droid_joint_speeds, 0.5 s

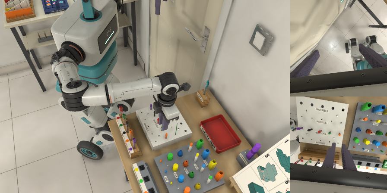R joints 120 46 -115 82 -69 91 -10, 516 -311 129, -1 0 -100, 66 -75 0, 19. L joints -8 125 43 110 -45 103 -139, 316 306 285, 0 0 -100, 0 -100 0, 128. Torso joints 270. Base. Camera 618 -839 988, -20 59 -78, 95 33 0

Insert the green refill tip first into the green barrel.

[-0.23, -0.40, 0.00, -0.45, 0.05, -0.12, -0.06, 0.85, 0.00, 0.00, 0.00, 0.00, 0.00, 0.00, 0.00, 0.00, 0.001, 0.000, 0.000, 0.000]
